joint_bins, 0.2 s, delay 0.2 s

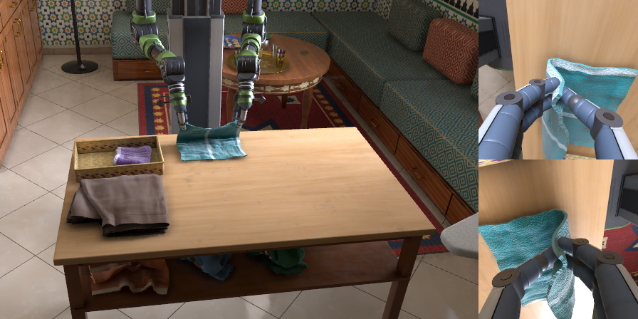R joints -15 -14 107 -4 -57 -158, 412 -110 90, -9 16 -98, -99 3 9, 0, tips 0 -7 146, 12 7 147, -12 7 148. L joints -16 -14 106 -4 -57 -158, 412 108 91, -9 -15 -98, 100 2 -10, 0, tips 0 7 147, 12 -6 148, -12 -8 148. Torso joints 744. Base. Camera 2204 -292 1036, -83 19 -52, 19 98 5

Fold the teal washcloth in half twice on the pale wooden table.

132 147 104 134 114 124 0 128 128 128 128 128 128 128 128 128 131 146 105 131 115 127 0 128 128 128 128 128 128 128 128 128 128 128 128 128
